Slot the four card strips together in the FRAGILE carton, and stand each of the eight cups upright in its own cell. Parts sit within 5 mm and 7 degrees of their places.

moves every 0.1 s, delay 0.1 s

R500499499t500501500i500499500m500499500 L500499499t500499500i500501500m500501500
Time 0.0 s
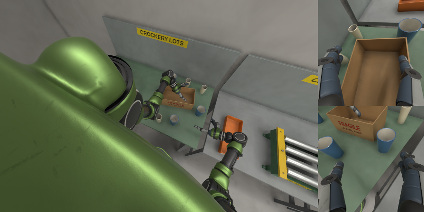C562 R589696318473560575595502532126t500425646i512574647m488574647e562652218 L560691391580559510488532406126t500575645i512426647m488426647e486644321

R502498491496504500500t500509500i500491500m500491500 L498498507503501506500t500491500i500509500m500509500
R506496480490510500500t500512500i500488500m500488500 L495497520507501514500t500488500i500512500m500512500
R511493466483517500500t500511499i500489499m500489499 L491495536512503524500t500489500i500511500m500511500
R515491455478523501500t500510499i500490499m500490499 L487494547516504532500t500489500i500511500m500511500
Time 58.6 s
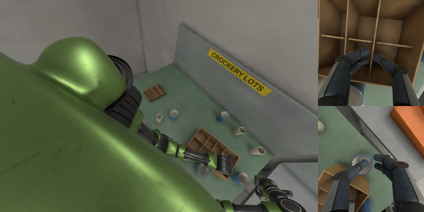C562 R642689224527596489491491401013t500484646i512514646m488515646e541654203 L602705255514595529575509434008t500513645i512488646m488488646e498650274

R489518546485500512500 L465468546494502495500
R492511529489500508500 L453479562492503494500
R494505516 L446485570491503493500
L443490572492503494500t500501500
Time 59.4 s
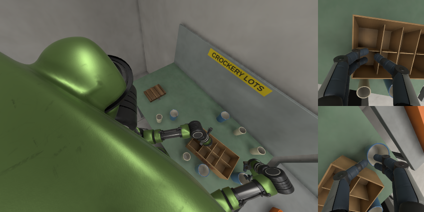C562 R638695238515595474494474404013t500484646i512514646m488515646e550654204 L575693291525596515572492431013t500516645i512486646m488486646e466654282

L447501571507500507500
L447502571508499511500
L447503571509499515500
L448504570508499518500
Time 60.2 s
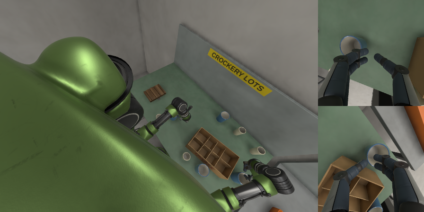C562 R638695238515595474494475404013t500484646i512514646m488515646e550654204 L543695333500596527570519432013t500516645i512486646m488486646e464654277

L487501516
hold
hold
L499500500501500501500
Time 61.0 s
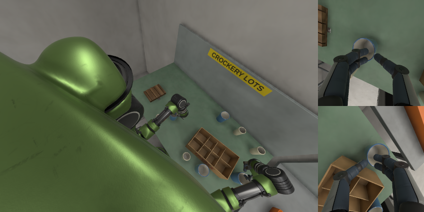C562 R638695238515595474494475404013t500484646i512514646m488515646e550654204 L539695339493595529569526433013t500516645i512486646m488486646e467654278

R499520498
R499523499
R499523499i500501500
R499520499
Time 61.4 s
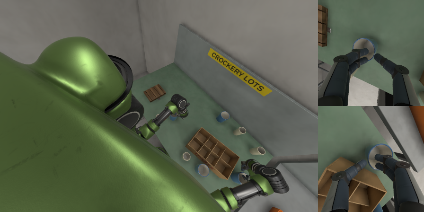C562 R638701238515595474494474404019t500481646i512517646m488517647e550654204 L539695339493595529569526433013t500516645i512486646m488486646e467654278

R499515499500500500500
R499510499
R499506500
hold
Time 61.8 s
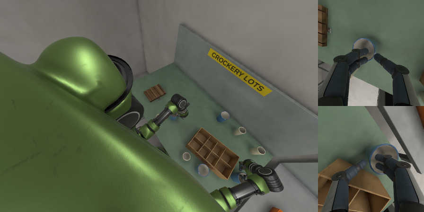C562 R638706238515595474494474404019t500481646i512518646m488517647e549654204 L539695339493595529569526433013t500516645i512486646m488486646e467654278

hold
hold
R499499499
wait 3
Rt500506500i500495500m500495500
hold
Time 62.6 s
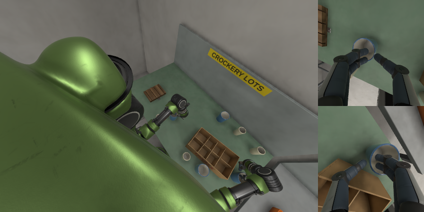C562 R638706238515595474494474404019t500481646i512517646m488517647e549654204 L539695339493595529569526433013t500516645i512486646m488486646e467654278

Rt500506500i500495500m500495500
Rt500506500i500495500m500495500
Rt500506500i500495500m500495500
Rt500500499i500495500m500495500
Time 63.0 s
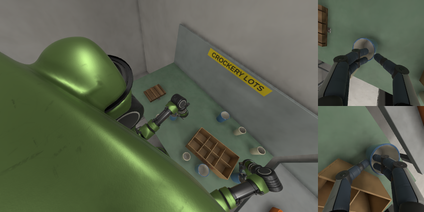C562 R638706238515595474494474404005t500489646i512511647m488511647e549654204 L539695339493595529569526433013t500516645i512486646m488486646e467654278

Rt500499499i500495500m500500499
Rt500510496i500494497m500493497
Rt500520491i500489494m500488494
Rt500523489i500487493m500485494
R499495500t500517492i500488495m500488495
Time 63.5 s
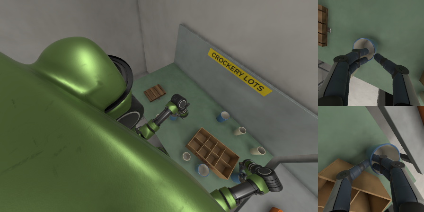C562 R638706238515595474494474404001t500491645i512509646m488510646e549654204 L539695339493595529569526433013t500516645i512486646m488486646e467654279

R499487500i500488494
R499475500i500487494m500487494
R499460500t500515493
R495446501t500516492i500485493m500486494
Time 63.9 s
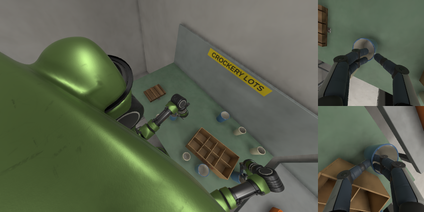C562 R638704238514595474494474404001t500492645i512510647m488510647e549654204 L539695339493595529569526433013t500516645i512486646m488486646e466654278

R487435504499500500500t500517491m500485493
R472437509497500500500t500519490i500483491m500483492
R454448516495500500500t500521488i500481490m500482491
R440466522494499501500t500521489
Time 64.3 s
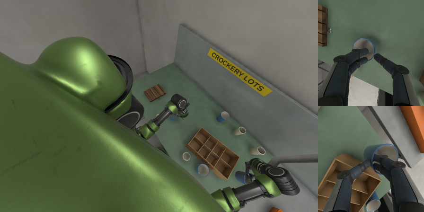C562 R635686239515595473494474404000t500492645i512510647m488510647e550654204 L539695339493595529569526433013t500516645i512486646m488486646e466654278

R434480528494499501500
R440490531495499501500t500520489
R453496533496499500500
R469498527497500500500
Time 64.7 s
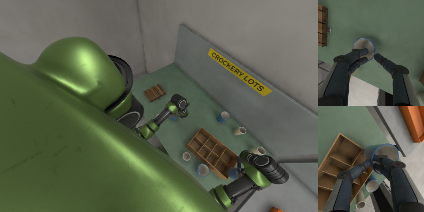C562 R617677247515593468495468405000t500493644i512510646m488510646e544654200 L539695339493595529569526433013t500516645i512486646m488486646e467654278

R484500517
R493500508
hold
L499499499
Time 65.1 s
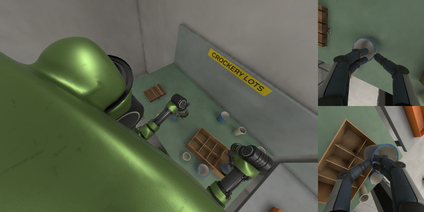C562 R609677254515593465495466406000t500492644i512510646m488510646e545654200 L539695339493595529569526433013t500516645i512486646m488486646e467654278

hold
hold
R499503500498499501500 L499505499t500503500i500496500m500497500
R499510500497498501500 L498512499
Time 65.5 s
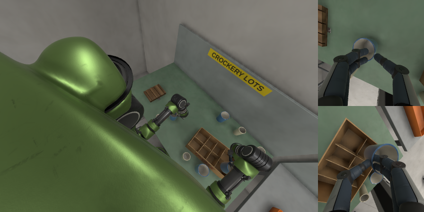C562 R609677254515593465495466406000t500492644i512510646m488510646e545654200 L539695339493595529569526433013t500516645i512486646m488486646e467654279

R499520500 L498519498i500497500
R499529500 L498522499
R499538499 L499522499
R499542499 L499520499
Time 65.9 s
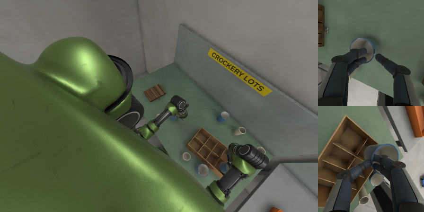C562 R609682254515592463497463407000t500492644i512510646m488510646e544654199 L538700339493595529569526433019t500519645i512482646m488483646e466654278

R499543499 L499515499
R499542499 L499510499
R499536499t500519490i500480490m500481491
R499530499
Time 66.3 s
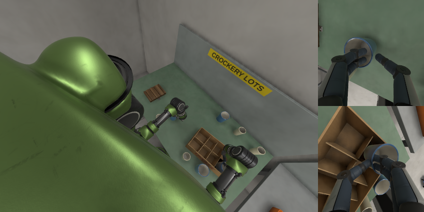C562 R609696254515592463497463407000t500492644i512510646m488510646e542654197 L538705339493595529569526433019t500519645i512482646m488483646e465654277

R499521499
R499515499 L499500500
hold
R499504499
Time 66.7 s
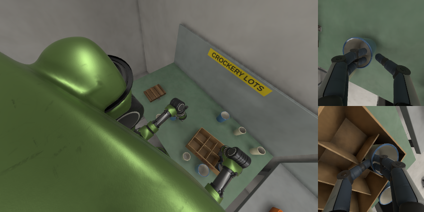C562 R609704254515592463497463407000t500492645i512510646m488510646e541653196 L538706339493595529569526433019t500519645i512482646m488483646e465654277

hold
hold
R499499500
hold
R499500500t500514493i500485492m500486493 Lt500496500i500504500m500503500
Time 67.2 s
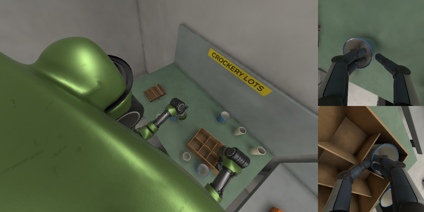C562 R609706254515592463497464407000t500492645i512510646m488510646e541653196 L538706339493595529569526433019t500519645i512482646m488483646e465654277

Rt500505498i500495498m500495498 Lt500495500i500505500m500504500
Rt500499500i500501500m500501500 Lt500495500
Rt500498500i500502500m500502500 Lt500495500i500505500m500504500
R499499499t500496500i500502500m500503500 Lt500495500i500505500m500504500
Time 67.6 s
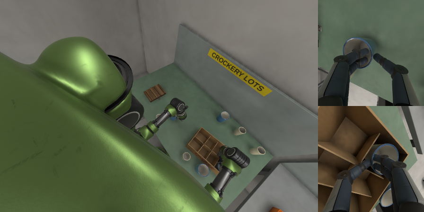C562 R609706254515592464497464407003t500491645i512512647m488512647e541653196 L538706339493595529569526433010t500514645i512487647m488486646e465654277

R499493499t500497500 Lt500501500i500505500m500504500
R500484499i500501499 Lt500501500i500505500m500504500
R504471501501498500500t500498500m500500499 Lt500498500i500501500m500500499
R511461503503496499500m500499500 Lt500489496i500506497m500506498
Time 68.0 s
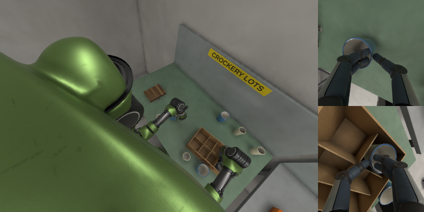C562 R609703254515592463497463407008t500488645i512513646m488514647e541653196 L538706339493595529569526433005t500513646i512491647m488490647e465654277

R531463508508490498500t500498500 Lt500481491i500513494m500512495
R552471513514483497500 Lt500477487i500517491m500517492
R569483517518477496500t500499501 Lt500479488i500518491
R579490520519474495500t500499501 L500498499
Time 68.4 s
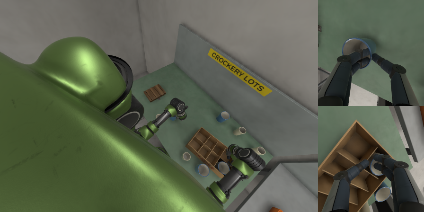C562 R620693257520595474508472404010t500487645i512514646m488513647e544654200 L539706339493595529569526433000t500509644i512492646m488491646e466654277

R583495521518473495500 L500491499
R585497522514474496500 L500480499
R585501522506475498500 L500463498
R584504523498476499500 L501448497500501500500
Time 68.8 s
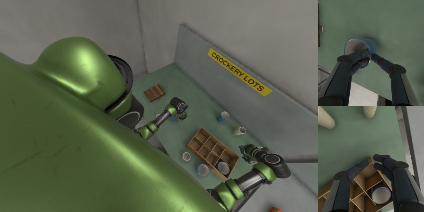C562 R645692265527596498534489407011t500486645i512514646m488513647e558653209 L538703339493595529569526433000t500508644i512491647m488491646e465654277

R582506524492477501500 L509436488500505500500t500481490i500519490
R578508523488478502500 L519433478501509501500
R567507520488482503500 L533445462502516501500
R553506515490485503500 L545462450503521502500
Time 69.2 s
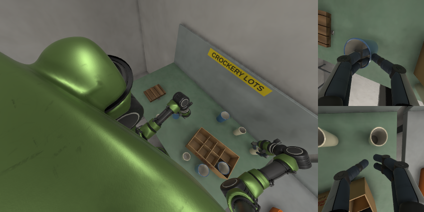C562 R671694272527596497556482419011t500486646i512514646m488513647e585645221 L542684335495595530565526429000t500509644i512491647m488491646e468654280

R532504509 L553479440503525502500
R515501504 L556489436503526502500
R504500501499498500500 L557495434503527502500
L557498434503528501500
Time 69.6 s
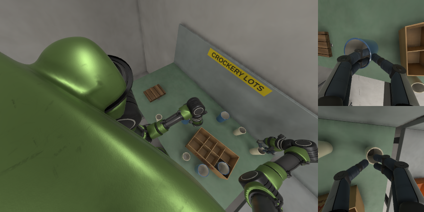C562 R682696275525597493565478427011t500486646i512514646m488513647e601633228 L558677317501594534545530416000t500509644i512491647m488491646e474654284

L557499435503528501500
L555499438502526500500
L548499447502523500500
L538499457502518500500
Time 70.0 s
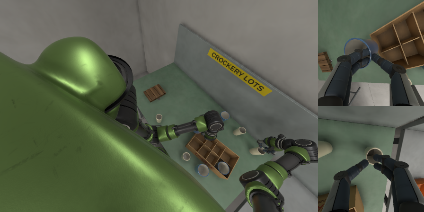C562 R682696276525597493565478427011t500486646i512514646m488513647e602632229 L576677298510593536518534408000t500509644i512491647m488491646e487653285

L524499472501512500500
hold
Li500520489
hold
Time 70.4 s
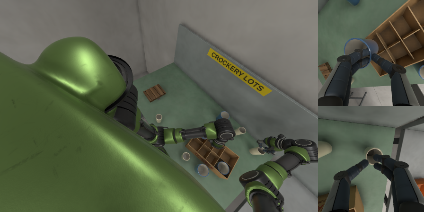C562 R682696276525597493565478427011t500486646i512514646m488513647e601633229 L584677289514592535506535407000t500509644i512491647m488491646e495651283

hold
hold
R499505500t500496500i500504501m500505500 L498504500501502499500
R498512501 L497510500502504499500
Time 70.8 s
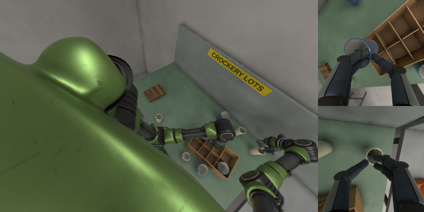C562 R682696276525597493565478427011t500486646i512514646m488513647e602632229 L585677289514593535506535406000t500509644i512491646m488491646e495651283

R498519501 L496521500
R497522501 L496530500
R498521500 L497538500501501500500
R498519500 L498542500
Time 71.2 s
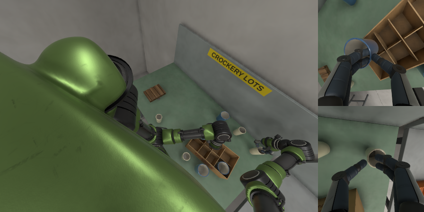C562 R682702276525597493565478427019t500482646i512517647m488518647e602632230 L584684289516592536503536407000t500509644i512491646m488491646e492651283

R499514500 L498543500
R499509500 L498541500
L498536500
R498501500 L498529500
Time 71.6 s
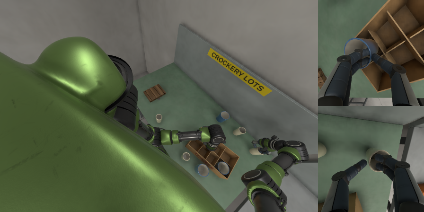C562 R682707276525597493565478427019t500482646i512517647m488518647e603631230 L584697289516592536502536407000t500509644i512491646m488491646e489652283

L498522500
L498515500t500482491i500521489
L498509500
hold
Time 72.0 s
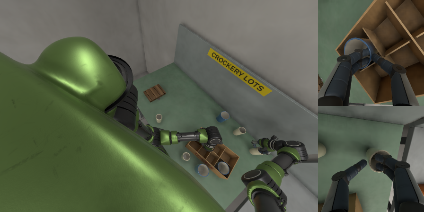C562 R682707276525597493565478427019t500482646i512517647m488518647e603631230 L584705289516592536502536407000t500509644i512491646m488491646e488652283

hold
hold
hold
hold
